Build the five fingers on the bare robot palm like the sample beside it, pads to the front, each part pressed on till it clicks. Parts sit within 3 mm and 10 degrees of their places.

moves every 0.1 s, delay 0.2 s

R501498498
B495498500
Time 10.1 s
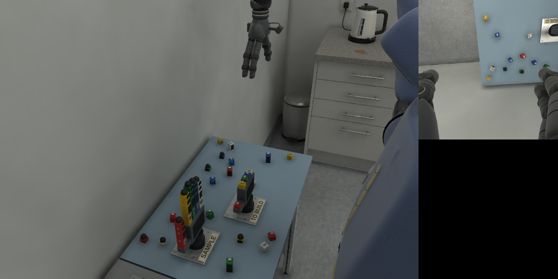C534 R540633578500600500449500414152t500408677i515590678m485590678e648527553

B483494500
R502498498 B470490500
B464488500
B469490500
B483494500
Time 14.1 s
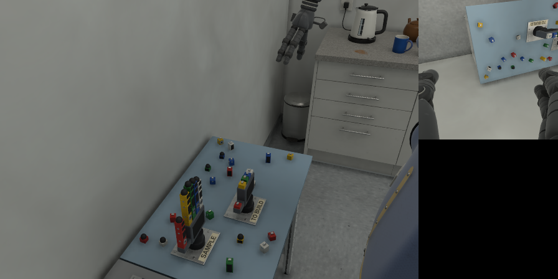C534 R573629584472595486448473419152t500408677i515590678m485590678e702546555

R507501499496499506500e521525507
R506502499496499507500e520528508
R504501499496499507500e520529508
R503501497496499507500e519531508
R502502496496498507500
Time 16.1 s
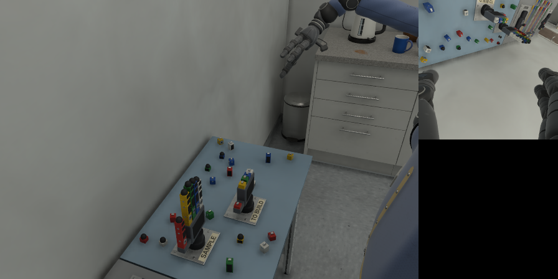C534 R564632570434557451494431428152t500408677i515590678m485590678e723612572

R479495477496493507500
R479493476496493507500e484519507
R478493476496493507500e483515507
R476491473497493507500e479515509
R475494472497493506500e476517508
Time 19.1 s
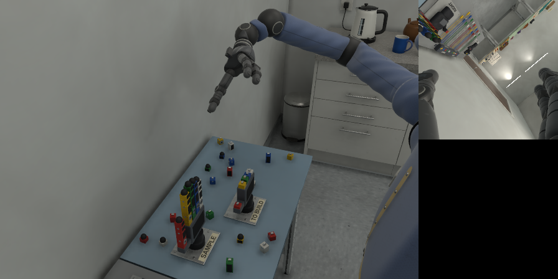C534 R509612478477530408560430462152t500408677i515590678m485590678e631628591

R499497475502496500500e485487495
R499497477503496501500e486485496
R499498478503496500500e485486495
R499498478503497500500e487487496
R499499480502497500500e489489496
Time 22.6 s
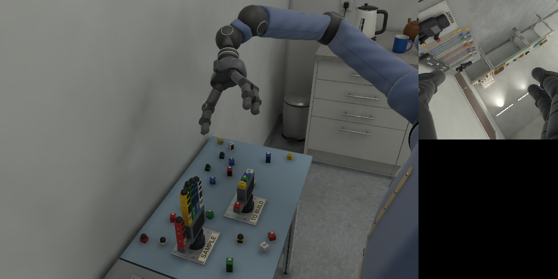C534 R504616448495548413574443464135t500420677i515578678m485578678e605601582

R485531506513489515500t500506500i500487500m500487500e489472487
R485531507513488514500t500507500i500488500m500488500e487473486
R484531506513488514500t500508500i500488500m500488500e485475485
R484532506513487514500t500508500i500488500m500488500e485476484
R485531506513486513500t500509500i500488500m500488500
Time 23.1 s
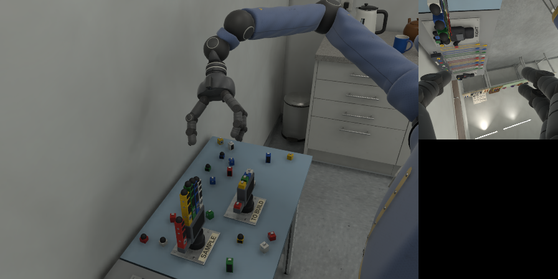C534 R496633453496565424592473473107t500430677i515560678m485560678e598587576

R485531506513486512500t500509500i500488500m500488500
R484531506512486512500t500510500i500488500m500488500
R484531506512485511500t500510500i500488500m500488500
R485531506513484511500t500510500i500488500m500488500
R485531506513484510500t500512500i500495500m500495500e478479475
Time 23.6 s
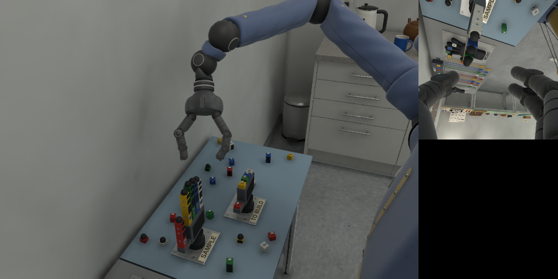C534 R487651458497579439600500495077t500443677i515543678m485543678e589576567

R484531506512484509500t500512500i500495500m500495500e477481474
R484532506512483509500t500512500i500497500m500497500
R484532506512483508500i500499500m500499500
R485532506512482507500t500509498i500491498m500491498
R485531506512482507500t500503500i500499500m500499500
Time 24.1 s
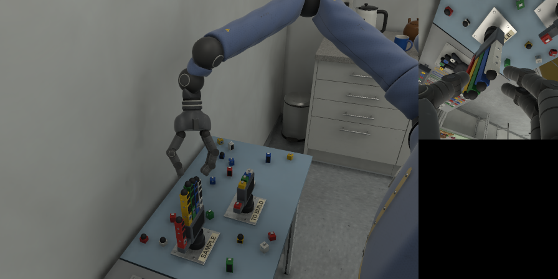C534 R479669462499590456595514528050t500460677i515532678m485532678e576567554

R485531505512482506500t500508498i500494499m500494499
R485531505512482505500t500519495i500488497m500488497
R484532506512481504500t500501501i500502501m500502501e471494463
R484532506512481504500
R484532506512481503500i500509502m500509502
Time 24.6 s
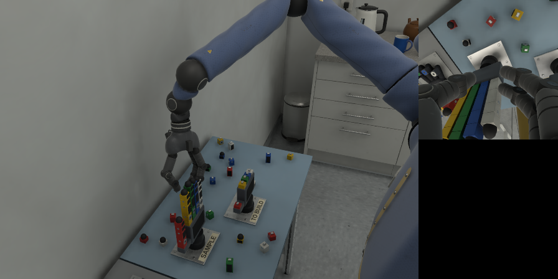C534 R471686467501596474580515558036t500469676i515527677m485527677e562563539

R485532506512481502500t500495501
R485532506512481501500
R485532505511481500500e470520471
R486530504510483500500e472528479
R488527504509486500500e477530486
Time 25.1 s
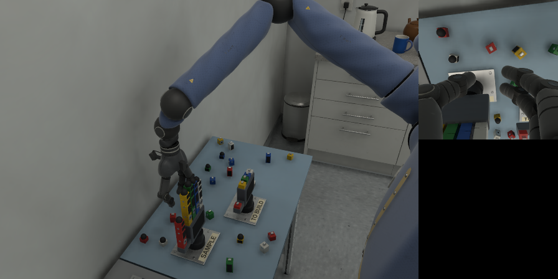C534 R462705472503600497551501586040t500468677i515530678m485530678e546562518

R493517502506491500500e484522490
R497509500503495500500
hold
hold
hold
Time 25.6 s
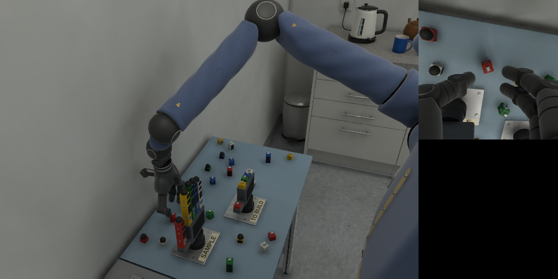C534 R456717475503599510531490595040t500468677i515530678m485530678e537573512

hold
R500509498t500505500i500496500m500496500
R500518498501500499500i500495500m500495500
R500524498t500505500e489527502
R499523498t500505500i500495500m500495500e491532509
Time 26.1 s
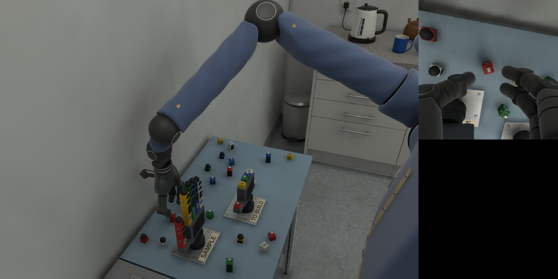C534 R456719475503599510530490595039t500469677i515530678m485530678e536574512

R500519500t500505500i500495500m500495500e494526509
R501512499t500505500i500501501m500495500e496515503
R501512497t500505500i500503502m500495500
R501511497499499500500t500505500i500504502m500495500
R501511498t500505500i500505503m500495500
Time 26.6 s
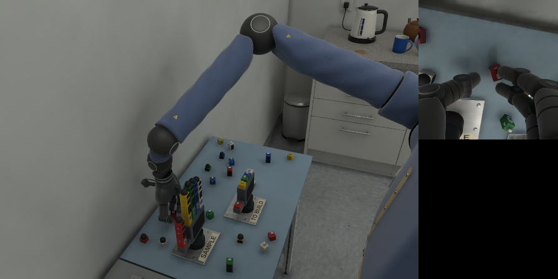C534 R456727475503599512531488594024t500477677i515524676m485522678e533583513

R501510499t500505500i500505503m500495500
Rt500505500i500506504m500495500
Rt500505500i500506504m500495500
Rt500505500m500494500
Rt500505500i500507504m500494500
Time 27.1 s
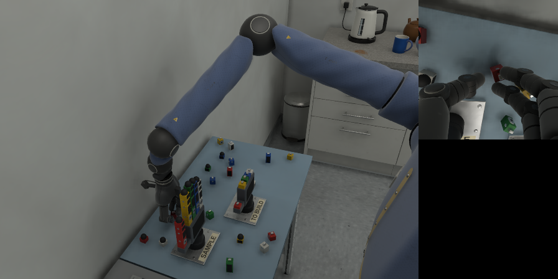C534 R456728474503599513530487594016t500483677i515527674m485517678e532583512

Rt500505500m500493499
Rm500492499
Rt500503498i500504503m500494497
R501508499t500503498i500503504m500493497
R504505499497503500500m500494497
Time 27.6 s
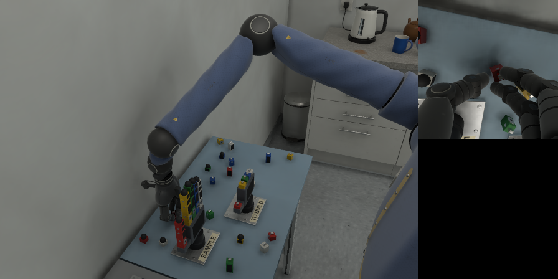C534 R456728475503599513530487594007t500491677i515527674m485514679e532583512

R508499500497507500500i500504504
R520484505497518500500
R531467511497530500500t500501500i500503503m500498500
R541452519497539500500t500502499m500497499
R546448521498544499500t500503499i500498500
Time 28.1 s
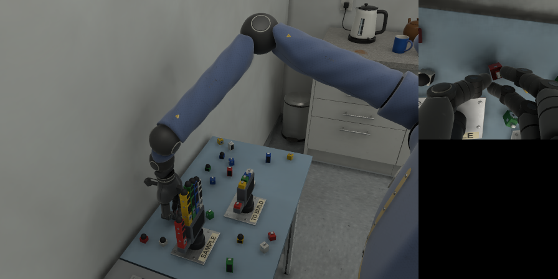C534 R460726475505599511542488590003t500494675i515529677m485509677e535583517

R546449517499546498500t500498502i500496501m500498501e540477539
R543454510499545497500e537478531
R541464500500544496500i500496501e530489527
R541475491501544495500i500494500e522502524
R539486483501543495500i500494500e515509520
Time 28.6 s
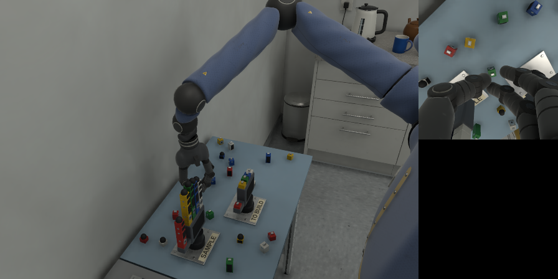C534 R482701484510600502593490536002t500493676i515527678m485508678e557571539

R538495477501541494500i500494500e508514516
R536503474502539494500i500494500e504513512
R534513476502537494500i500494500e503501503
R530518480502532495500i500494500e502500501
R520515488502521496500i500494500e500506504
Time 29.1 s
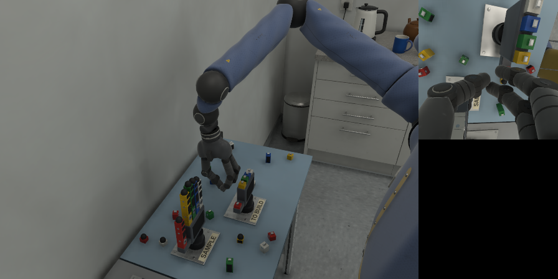C534 R500695476516599495593484468000t500492677i515520679m485507678e565575549

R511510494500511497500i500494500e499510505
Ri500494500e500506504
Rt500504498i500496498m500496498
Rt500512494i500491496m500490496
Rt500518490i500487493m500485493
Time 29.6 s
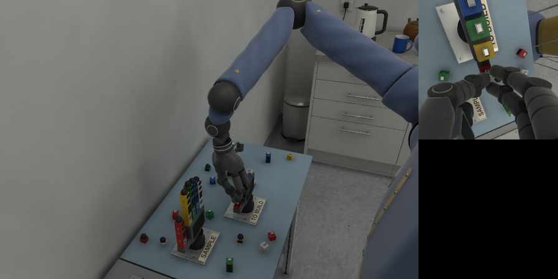C534 R511702469520598490571479433000t500492677i515511679m485507678e565576550

Rt500524486i500482491m500480490
Rt500518490i500487494m500484492
Rt500513493i500491496m500488494
Rt500506496i500497498m500494497
Rt500502499i500500499m500497499
Rt500498500i500503501m500501500
Rt500498500i500503501m500501500
R501499498500498501500t500494501i500506502m500505501
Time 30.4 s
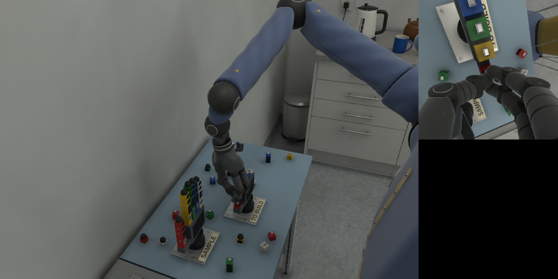C534 R511702469520598490571479433000t500495675i515507676m485506678e565576550

R502499497500495501500t500484502i500514502m500515502
R505499493498486502500t500476501i500520501m500524501
R508499489496474504500t500478500i500519500m500522500
R512499485495463505500t500486500i500512500
R514499482495457506500e497487489
R515499481495454506500m500502500e497485487
